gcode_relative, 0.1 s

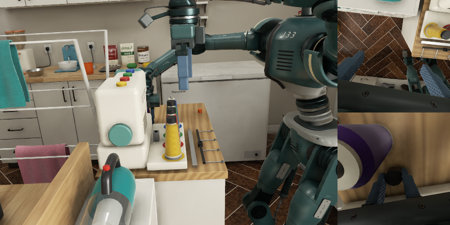R 580 -233 22, 0 0 -100, -100 9 0, 30. L 502 306 328, 0 0 -100, -26 -96 0, 110. Base. Camera 618 960 480, -10 -94 -33, -99 13 -5

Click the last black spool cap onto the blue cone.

T1 G91 G1 X-5.2 Y0.7 Z14.5 A0.0 B-0.1 C3.5 S0.8
